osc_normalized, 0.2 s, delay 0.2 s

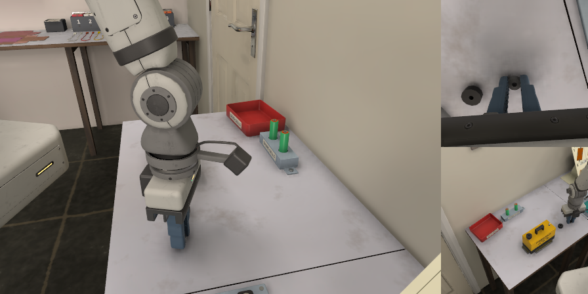R 469 21 835, -1 0 -100, 5 -100 0, 16. Base. Camera 605 -312 1182, -18 86 -49, 98 20 -1

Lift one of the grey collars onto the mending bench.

[0.000, 0.000, 0.000, 0.000, 0.000, 0.000, 0.51, 0.000, 0.000, 0.000]
